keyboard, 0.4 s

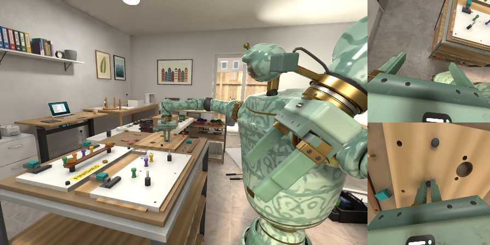R -98 326 1075, 0 100 0, -99 0 -10, 11. L 118 122 256, -57 81 14, 26 1 97, 110. Base. Camera 376, 0 20 98, 100 -2 0

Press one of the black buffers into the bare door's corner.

R> d6 r34 s10 q1 x11
